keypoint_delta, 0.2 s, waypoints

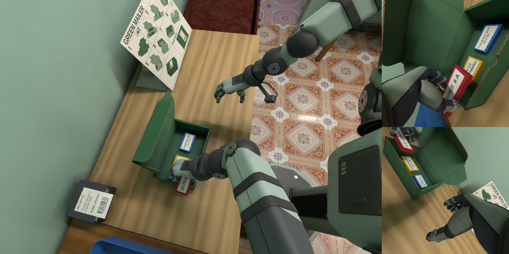R 98 557 342, 0 100 -1, -100 0 9, 70, tips 13 -2 105, 18 80 106, 3 80 105, -10 81 102. L -64 599 84, -11 95 -30, 93 -1 -38, 38, tips 14 -8 104, 17 -58 105, 4 -59 105, -11 -54 102. Base. Camera 1510, -7 92 40, 100 7 0

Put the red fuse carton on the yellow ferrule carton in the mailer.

R500500500496501501505501500t500501500i500500500m500500500r500500500 L490503547492500508517499491t501488499i500508498m500501500r500502499 B500500500
